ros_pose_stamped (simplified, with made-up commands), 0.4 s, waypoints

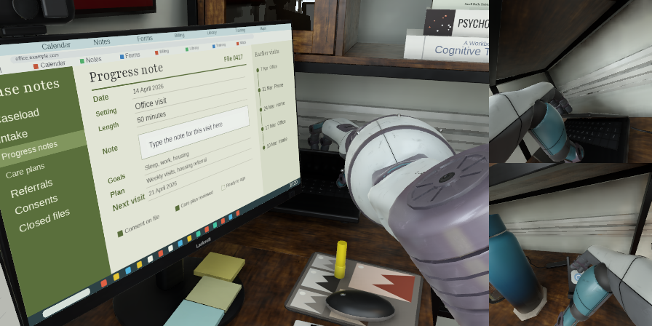R 346 -140 129, 42 46 -78, 74 -67 0, 119, tips 21 -14 152, 30 130 154, 6 130 155. L 818 212 133, 54 -17 -82, -84 0 -55, 78, tips 21 -10 153, 30 -106 155, 5 -110 154. Camera 44 820 490, 84 -42 -35, -44 -90 1
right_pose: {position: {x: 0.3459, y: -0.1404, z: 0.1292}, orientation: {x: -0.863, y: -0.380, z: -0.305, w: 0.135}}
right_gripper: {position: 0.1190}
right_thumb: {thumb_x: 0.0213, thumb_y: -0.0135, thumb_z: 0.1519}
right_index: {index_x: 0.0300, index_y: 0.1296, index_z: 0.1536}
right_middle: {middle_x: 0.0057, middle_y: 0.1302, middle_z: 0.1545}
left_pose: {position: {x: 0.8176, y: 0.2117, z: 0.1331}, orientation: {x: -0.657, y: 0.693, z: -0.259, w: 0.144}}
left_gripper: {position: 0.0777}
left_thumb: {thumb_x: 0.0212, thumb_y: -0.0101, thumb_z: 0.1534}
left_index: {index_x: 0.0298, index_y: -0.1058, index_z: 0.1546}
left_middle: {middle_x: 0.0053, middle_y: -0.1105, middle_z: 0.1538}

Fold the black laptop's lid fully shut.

right_pose: {position: {x: 0.3470, y: -0.1402, z: 0.1300}, orientation: {x: -0.863, y: -0.380, z: -0.306, w: 0.135}}
left_pose: {position: {x: 0.7931, y: 0.2342, z: 0.0786}, orientation: {x: -0.681, y: 0.717, z: -0.130, w: 0.067}}
left_gripper: {position: 0.0608}
left_thumb: {thumb_x: 0.0213, thumb_y: -0.0102, thumb_z: 0.1535}
left_index: {index_x: 0.0297, index_y: -0.1060, index_z: 0.1546}
left_middle: {middle_x: 0.0048, middle_y: -0.0953, middle_z: 0.1529}
